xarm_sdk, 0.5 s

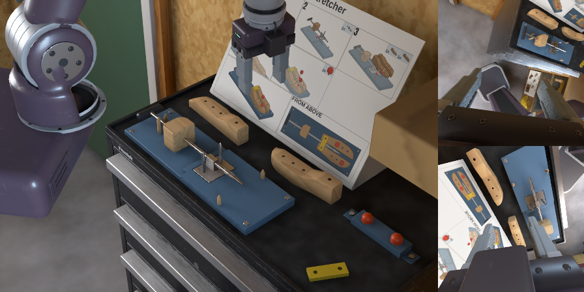R 290 -459 219, 6 1 -100, -63 78 -3, 58. L 336 12 324, 11 -42 -90, -54 -79 30, 94. Base. Camera -737 -585 917, 76 15 -63, 19 -98 -1
right.set_servo_cartesian([289.7, -458.9, 219.4, -178.3, 2.8, -141.1])
right.set_gripper_position(524)
left.set_servo_cartesian([335.8, 12.1, 323.6, 161.4, -18.2, -28.3])
left.set_gripper_position(850)
base.move(0.0, 0.0, 0.0)

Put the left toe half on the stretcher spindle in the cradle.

right.set_servo_cartesian([312.7, -543.8, 136.9, -179.2, -12.9, -126.8])
right.set_gripper_position(497)
left.set_servo_cartesian([336.1, 11.7, 323.4, 161.4, -18.1, -28.3])
